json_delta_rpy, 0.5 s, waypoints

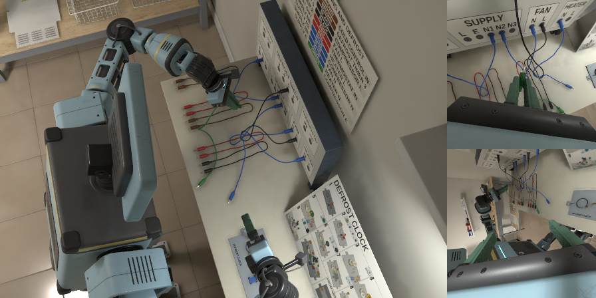R 406 -232 388, 2 84 -55, 23 -54 -81, 110. L 507 263 210, 46 -27 -85, -48 -88 1, 11. Base. Camera 257 -527 1623, 10 41 -91, 96 -29 -2

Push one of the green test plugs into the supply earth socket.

{"right": {"position": {"x": 0.2, "y": 0.0, "z": -0.1}}, "left": {"position": {"x": 113.2, "y": 62.3, "z": -59.4}, "rotation": {"roll": -0.4, "pitch": -0.6, "yaw": 25.3}, "grip": 0.00}, "base": {"forward": 0.2, "left": 0.0, "turn_left": 0.0}}
